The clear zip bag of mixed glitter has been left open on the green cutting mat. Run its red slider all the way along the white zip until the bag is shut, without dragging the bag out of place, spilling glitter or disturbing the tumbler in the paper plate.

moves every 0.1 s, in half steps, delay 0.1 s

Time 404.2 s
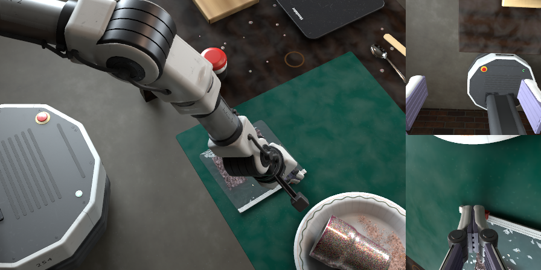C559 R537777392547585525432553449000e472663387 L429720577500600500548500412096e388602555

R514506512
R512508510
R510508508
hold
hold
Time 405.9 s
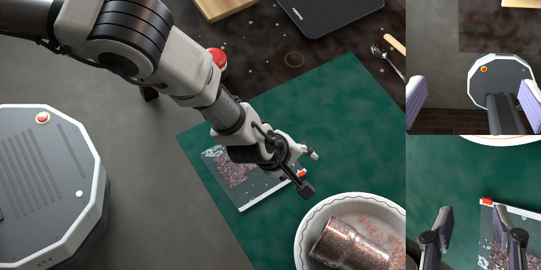C559 R538764391547585525432553449053e470650380 L429720577500600500548500412096e388602555

R467432485500500500520
R478456491
hold
hold
hold
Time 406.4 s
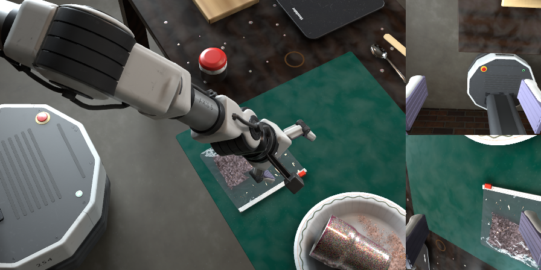C559 R532750388548584525432553449096e461639364 L429720577500600500548500412096e388602555

hold
hold
R496496500
R494494500
R494494502
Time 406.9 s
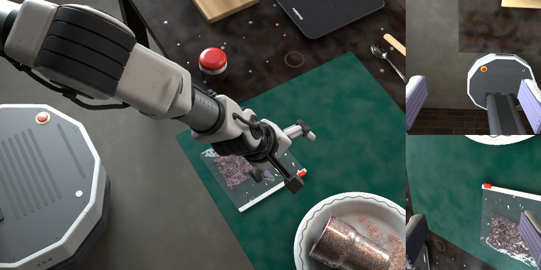C559 R532750388547584525432553449096e461639364 L429720577500600500548500412096e388602555

hold
R496496500
hold
R496498500
hold
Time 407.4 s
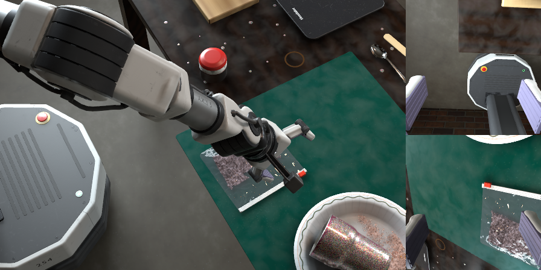C559 R532749388547585525432553449096e461639363 L429720577500600500548500412096e388602555

hold
hold
hold
hold
hold
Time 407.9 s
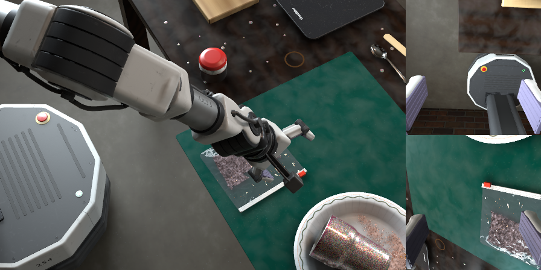C559 R531749388547585525432553449096e461639363 L429720577500600500548500412096e388602555

hold
hold
hold
hold
hold
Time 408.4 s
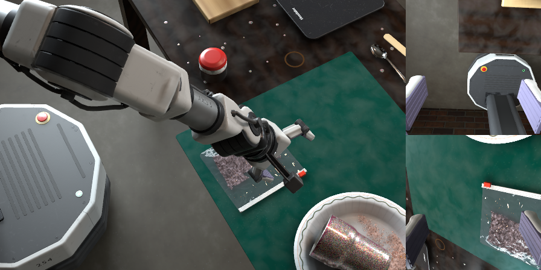C559 R531749388547585525432553449096e461639363 L429720577500600500548500412096e388602555

done
